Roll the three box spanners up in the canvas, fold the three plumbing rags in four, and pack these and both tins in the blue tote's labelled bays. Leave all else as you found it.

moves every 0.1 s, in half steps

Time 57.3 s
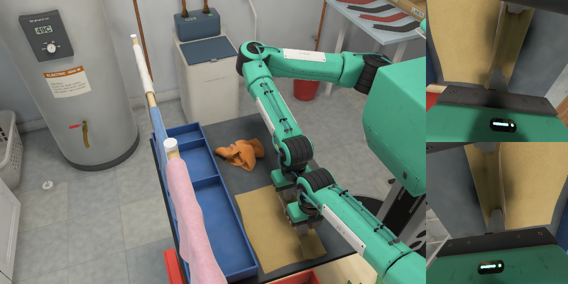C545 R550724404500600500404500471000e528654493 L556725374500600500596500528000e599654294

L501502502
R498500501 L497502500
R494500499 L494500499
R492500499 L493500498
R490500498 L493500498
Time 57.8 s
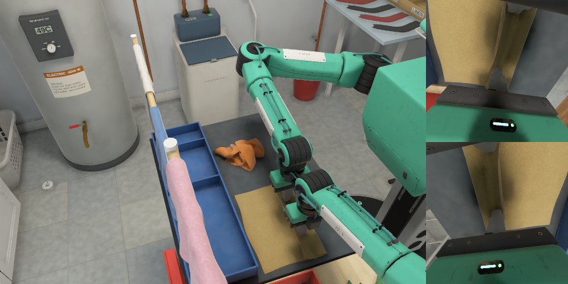C545 R549725404500600500404500471000e528655493 L555726374500600500596500528000e599654294

R490500498 L492500499
R493500498 L492500499
R493502498 L493500498
R493502498 L493498498
R492500499 L493498498
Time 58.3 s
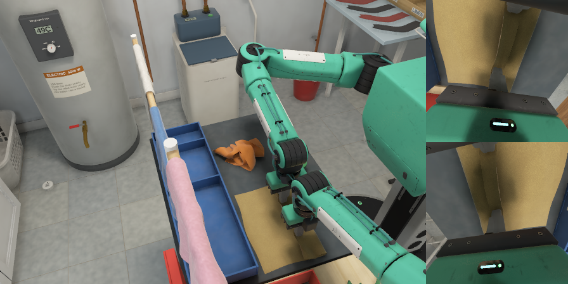C545 R547726403500600500404500471000e528656492 L553726373500600500596500528000e599655294

R492500499 L492500499
R492500499 L492500499
R492500499 L493500498
R490500498 L493500498
R492500496 L493500498
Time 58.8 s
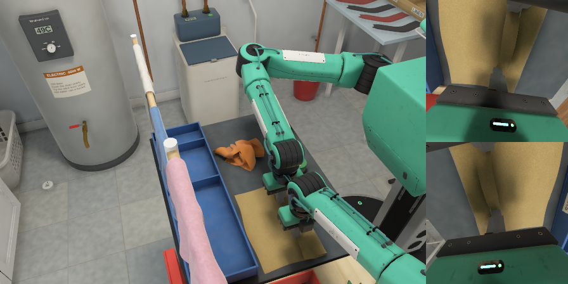C545 R544726402500600500404500471000e528656492 L551727372500600500596500528000e598655295

R493500498 L492500499
R492500499 L492500499
R492498499 L493500498
R493498498 L493500498
R493500498 L493500498
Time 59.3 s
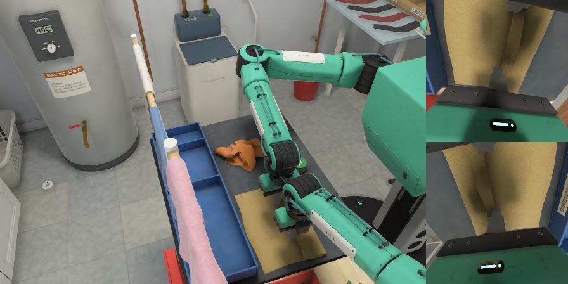C545 R541726401500600500404500471000e528657492 L548727372500600500596500528000e598656295

R490500498 L493500498
R490500498 L492500499
R493500498 L492500499
R493500498 L494500499
R493500498 L494500499
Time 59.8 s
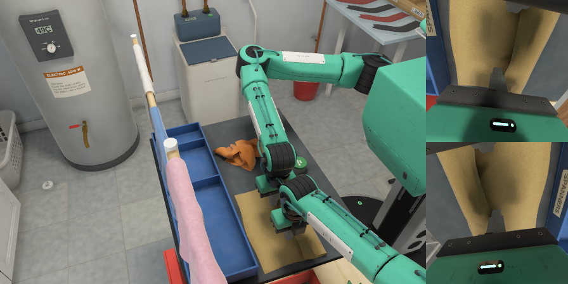C545 R539726401500600500404500471000e528657492 L546728371500600500596500528000e597656295

hold
hold
R501498502
hold
R501498502500500500510 L500498500500500500510
R501494502500500500506 L500494500500500500506
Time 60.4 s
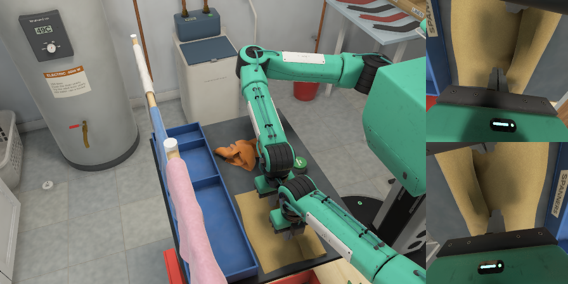C545 R538727400500600500404500471006e528657492 L545728371500600500596500528010e597657296

R501488502500500500504 L503488500
R503478500 L506476501500498500508
R504470502498500501514 L506470501500498500522
R508474504 L510474502
R512484506500500500515 L514484504500500500515
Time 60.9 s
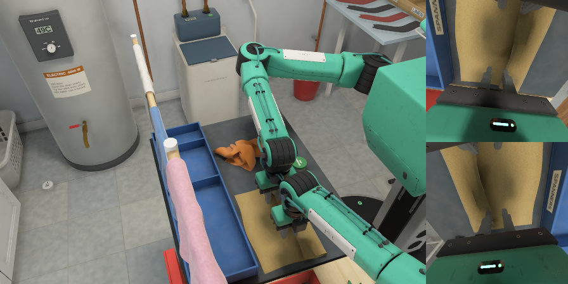C545 R539721401500600500404500471024e528655492 L546723371500600500596500529024e598654295

R515492506 L514490504
R517496505500500500515 L515494506500500500515
R517496505 L517498505
R515498506500502500506 L517500505498500501506
R514506504 L514506504
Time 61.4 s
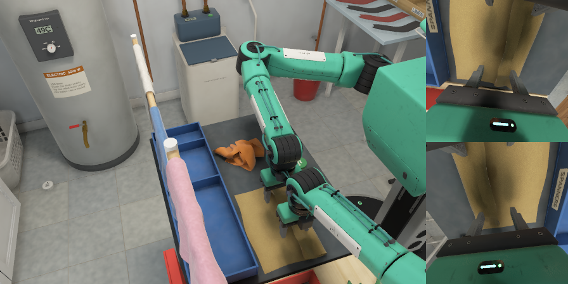C545 R543720402500600500404500472060e528654493 L550722372499600500596501529060e599654294

R511516504500500500500 L509514505500500500500
R507516502 L505516503
R501512502 L504512502
hold
L501500502
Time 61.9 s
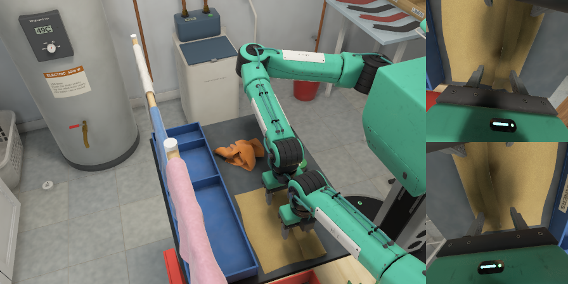C545 R544724402500600500404500472060e528656493 L551725372500600500596500529060e599655294

hold
hold
R501500502
R503502500 L503502500
R503504500 L503504500
R501504502 L501504502
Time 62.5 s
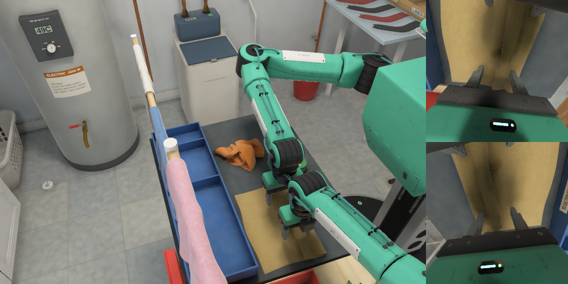C545 R544725402500600500404500472060e528657493 L551726372500600500596500529060e598656294

R501504502 L501504502e498496501
R501504502 L501506502
R501504502 L501504502
R501506502 L500504500
Re500498497 L502504499
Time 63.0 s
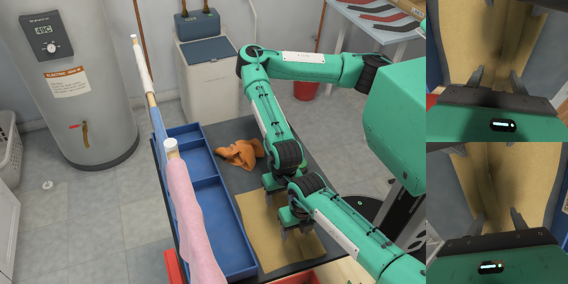C545 R544726402500600500404500472060e528657493 L551727372500600500596501529060e598656294

R503502500 L503502500
hold
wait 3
L501500502
R501500502
L501502502
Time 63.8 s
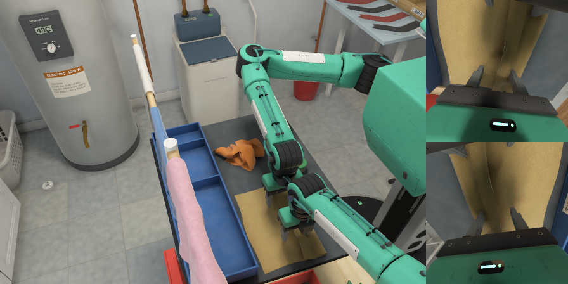C545 R544727402500600500404500472060e528657492 L551728372500600500596500529060e598656294

R501502502
R501502502 L501502502
R501498502 L501498502
hold
hold
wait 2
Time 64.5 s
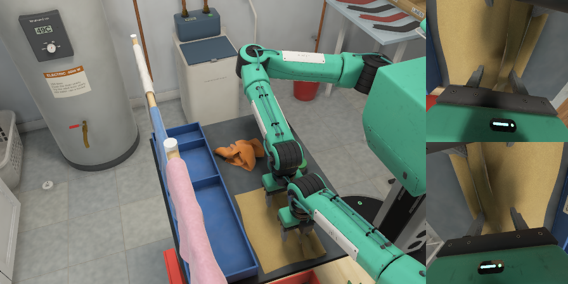C545 R544727402500600500404500472060e528657493 L551728372500600500596500529060e598656294

hold
R499498498500500500497 L500498500500500500497
R496498498 L499498498
R494498499500500500496 L497498497500500500496
R493496498500500500493 L496498498500500500493
R496492498 L497494500
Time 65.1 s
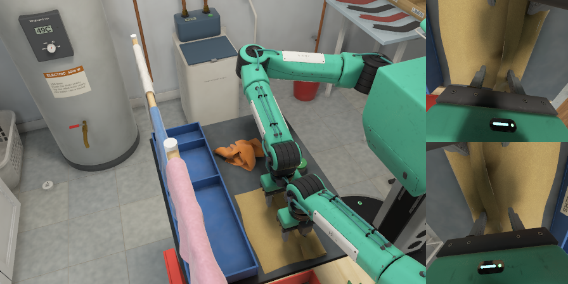C545 R542727402500600500404500472050e528657492 L550728372500600500596500529050e598656294

R499490498500500503495 L498488501500500500495
R500488500 L500486500
R500488500500500500494 L500488500500500500495
R498488501 L498488501
R498488501500500500492 L497488500500500500491
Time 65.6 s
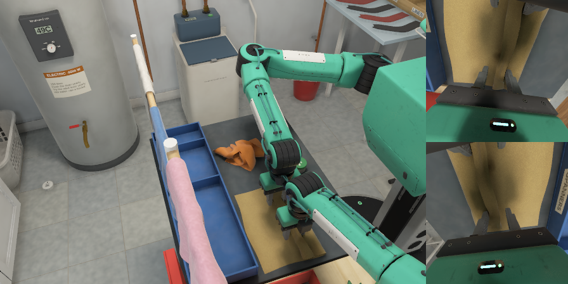C545 R542724401500600500404500472039e528656492 L549725372500600500596500529040e598655294

R497488500 L497488500
R496488498500500500495 L497488500500500500495
R497492500 L496490501
R497496500 L497494500
R498498501
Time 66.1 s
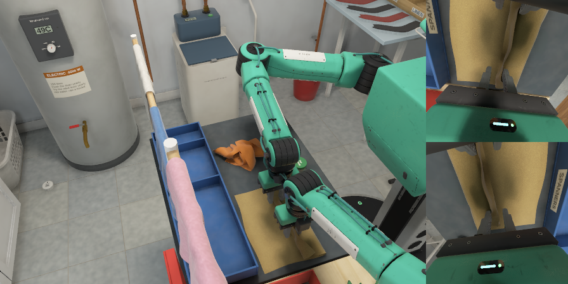C545 R540722401500600500404500472026e528655492 L548723371500600500596500529026e598654295

L500498500
R501498502
hold
hold
hold
hold
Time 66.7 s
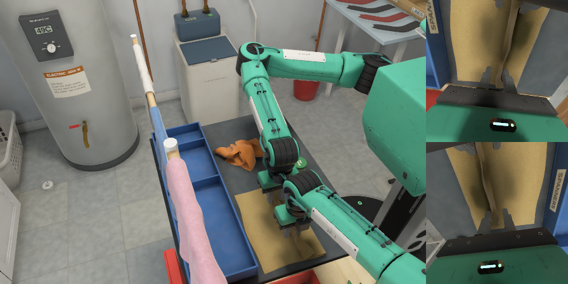C545 R540722401500600500404500472026e528655492 L548723371500600500596500529026e598654295

R504498499500500500503 L500498503498500501503
R506500495500500500509 L499500506498500501509
R505504493 L498504504500500500500
R501508494500500500504 L495508504500500500504
R495508497 L493508501
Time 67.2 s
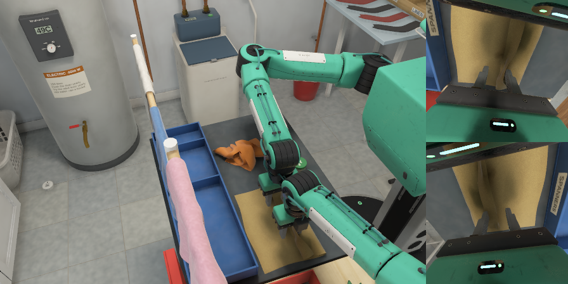C545 R540723399500600500404500472039e528656491 L547725372500600500596500529039e597655295

R490506498 L490504498
R486502498 L489502496
R486500498500500500505 L489500496500500500505
R487498500 L488498494
R487498500 L488498494
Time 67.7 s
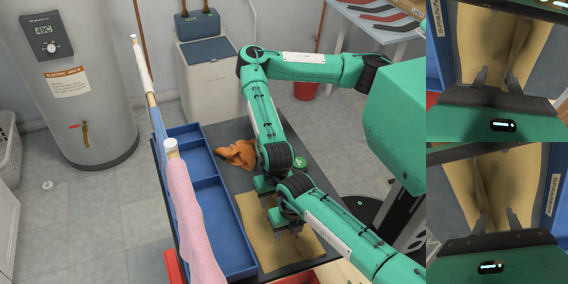C545 R537724399500600500404500471044e528657490 L543725370500600500596500529044e597656296

R486498501 L489498493
R485498504 L492498491
R489498509 L497498487
R494500512 L502498486
R497500515 L504498486
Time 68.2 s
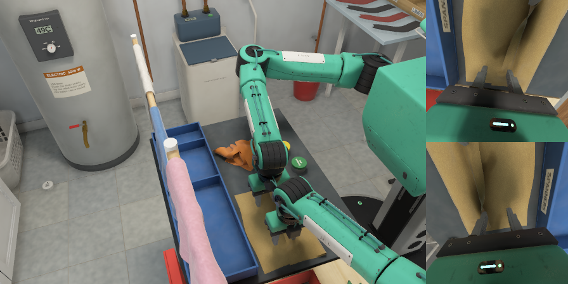C545 R533724401500600500404500472044e528657492 L542725367500600500596500529044e598656295

R497498515e501494514 L506500485
R495498517 L506500485e509498492
R494498515 L506498485e509496492
R495498517 L504498486
R497498515 L504498486
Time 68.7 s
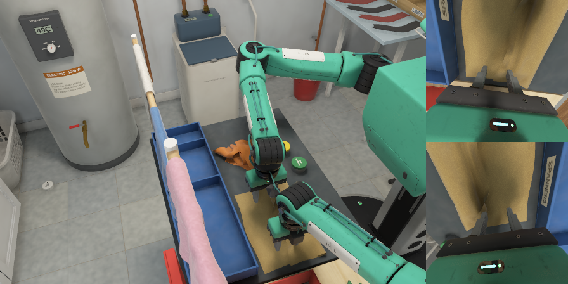C545 R532724405500600500404500472044e528656496 L543725363500600500596500529044e601656292

R497500515 L504498486
R497500515 L504498486
R497502515 L504502486
R496504514 L507506487
R497508513 L506508488
